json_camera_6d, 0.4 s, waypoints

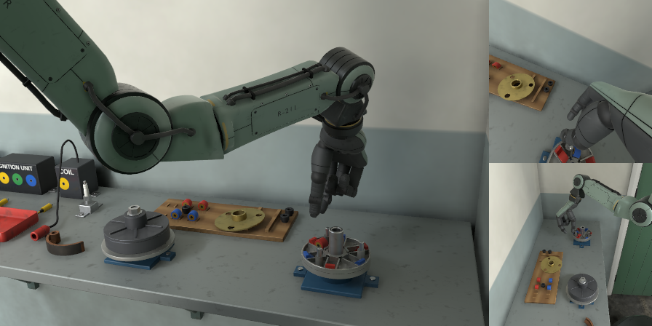R 137 77 928, -24 96 17, 47 -4 88, 11, tips 19 35 149, 21 77 150, 8 52 88, -13 48 79. Base. Camera 493, -5 -94 -34
{"arm": {"position": [0.137, 0.077, 0.928], "rotation": [-0.851, -0.291, 0.437, 0.466, -0.036, 0.884], "gripper": 0.011, "thumb": [0.019, 0.035, 0.149], "index": [0.021, 0.077, 0.150], "middle": [0.008, 0.052, 0.088], "ring": [-0.013, 0.048, 0.079]}, "base": [0.000, 0.000, 0.000]}

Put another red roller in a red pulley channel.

{"arm": {"position": [0.043, 0.065, 0.998], "rotation": [-0.539, -0.432, 0.723, 0.821, -0.078, 0.565], "gripper": 0.010, "thumb": [0.019, 0.035, 0.149], "index": [0.020, 0.077, 0.150], "middle": [0.008, 0.052, 0.089], "ring": [-0.013, 0.049, 0.079]}, "base": [0.000, 0.000, 0.000]}
